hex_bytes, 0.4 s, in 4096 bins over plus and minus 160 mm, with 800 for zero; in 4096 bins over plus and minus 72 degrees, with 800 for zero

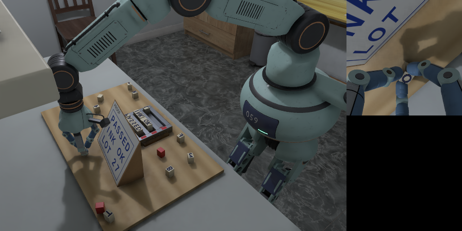R -267 585 585, -1 100 0, -72 0 -69, 13, tips 0 -11 143, 15 4 145, -16 5 145. Base. Camera 1429, 0 62 78, 100 0 0

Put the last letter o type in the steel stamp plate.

6456C1719803802906FFD800800800800800800800800800800800800
